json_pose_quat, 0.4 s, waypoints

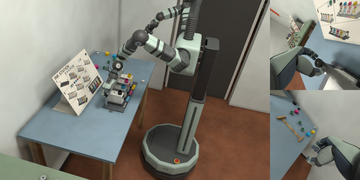R 450 -358 1012, 0 -1 -100, 100 0 0, 30, tips 12 18 104, 18 60 105, 3 61 105, -11 61 102. L 490 361 938, 0 0 -100, -30 -95 0, 38, tips 13 -14 105, 20 -65 105, 6 -65 105, -8 -34 55. Base. Camera 38 1474 1864, 18 -78 -59, -96 -28 7
{"right": {"position": [0.450, -0.358, 1.012], "rotation": [0.002, 0.706, 0.708, -0.002], "gripper": 0.030, "thumb": [0.012, 0.018, 0.104], "index": [0.018, 0.060, 0.105], "middle": [0.003, 0.061, 0.105], "ring": [-0.011, 0.061, 0.102]}, "left": {"position": [0.490, 0.361, 0.938], "rotation": [0.000, 0.988, -0.153, 0.002], "gripper": 0.038, "thumb": [0.013, -0.014, 0.105], "index": [0.020, -0.065, 0.105], "middle": [0.006, -0.065, 0.105], "ring": [-0.008, -0.034, 0.055]}, "base": [0.000, 0.000, 0.000]}

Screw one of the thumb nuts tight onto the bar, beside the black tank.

{"right": {"position": [0.450, -0.357, 1.012], "thumb": [0.013, 0.017, 0.104], "middle": [0.003, 0.060, 0.105]}, "left": {"position": [0.490, 0.359, 0.937], "rotation": [0.001, 0.978, 0.208, 0.002], "gripper": 0.025, "thumb": [0.013, -0.022, 0.105], "index": [0.020, -0.057, 0.105], "middle": [0.006, -0.057, 0.105]}}
